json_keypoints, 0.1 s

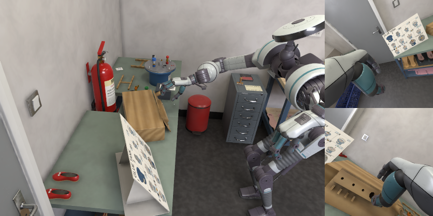R 749 -154 163, 59 8 -81, 80 11 59, 64, tips 21 16 153, 30 100 154, 6 100 155. L 417 593 383, 0 0 -100, -97 -26 0, 40, tips 21 -27 153, 30 -88 155, 6 -88 154. Base. Camera 915 1227 1006, -8 -83 -56, -100 8 3
{"right": {"points": [678.5, -163.0, 260.2, 715.2, -158.4, 138.5, 782.5, -149.3, 188.2], "thumb": [21.2, 15.9, 153.4], "index": [30.1, 100.4, 154.4], "middle": [5.7, 100.5, 154.6]}, "left": {"points": [416.5, 593.3, 503.2, 387.7, 585.6, 383.2, 446.0, 601.0, 383.3], "thumb": [21.1, -27.5, 153.2], "index": [29.7, -88.3, 154.5], "middle": [6.0, -88.1, 154.3]}, "base": [0.0, 0.0, 0.000]}

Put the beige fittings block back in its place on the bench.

{"right": {"points": [664.4, -165.2, 235.4, 718.4, -158.2, 120.4, 777.9, -150.1, 179.9], "thumb": [21.4, 15.6, 153.4], "index": [30.1, 100.6, 154.4]}, "left": {"points": [417.0, 592.8, 502.9, 387.9, 585.2, 382.9, 446.5, 600.7, 383.0], "thumb": [21.0, -27.0, 153.2], "index": [29.7, -88.4, 154.6]}, "base": [-0.2, 0.0, 0.000]}
